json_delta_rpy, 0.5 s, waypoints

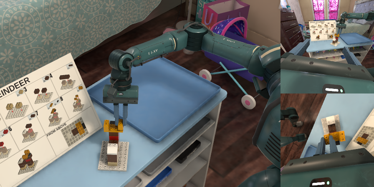R 543 -175 137, 0 32 -95, 100 -3 -1, 14. L 361 292 266, 63 -78 -7, -77 -59 -24, 110. Base. Camera 482 741 1039, 0 -76 -65, -100 -1 2

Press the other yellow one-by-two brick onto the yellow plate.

{"right": {"position": {"x": -0.4, "y": -0.2, "z": -7.0}, "rotation": {"roll": 0.0, "pitch": -0.5, "yaw": 0.0}, "grip": 0.00}, "base": {"forward": -0.5, "left": -0.3, "turn_left": 0.0}}
